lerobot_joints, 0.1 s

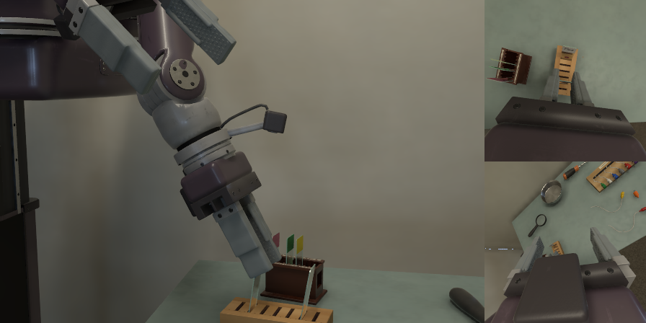R joints 54 -3 35 140 -50 -41 28, 324 -364 307, 72 -13 -69, -39 -89 -24, 94. L joints -63 55 34 65 108 -25 120, 370 -219 84, 49 -7 -87, -16 -99 -1, 25. Torso joints 864. Camera 470 -860 292, -19 97 -15, 98 19 0
{"right_j1.pos": 54.2, "right_j2.pos": -3.4, "right_j3.pos": 34.7, "right_j4.pos": 140.2, "right_j5.pos": -50.2, "right_j6.pos": -41.0, "right_j7.pos": 28.2, "right_grip.pos": 100, "left_j1.pos": -62.8, "left_j2.pos": 55.0, "left_j3.pos": 33.9, "left_j4.pos": 64.9, "left_j5.pos": 108.1, "left_j6.pos": -25.1, "left_j7.pos": 119.9, "left_grip.pos": 27, "t1.pos": 863.8}

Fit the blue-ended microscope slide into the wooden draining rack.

{"right_j1.pos": 54.2, "right_j2.pos": -3.4, "right_j3.pos": 34.7, "right_j4.pos": 140.2, "right_j5.pos": -50.2, "right_j6.pos": -41.0, "right_j7.pos": 28.2, "right_grip.pos": 100, "left_j1.pos": -62.8, "left_j2.pos": 55.3, "left_j3.pos": 34.4, "left_j4.pos": 64.3, "left_j5.pos": 107.4, "left_j6.pos": -25.0, "left_j7.pos": 120.7, "left_grip.pos": 22, "t1.pos": 863.8}
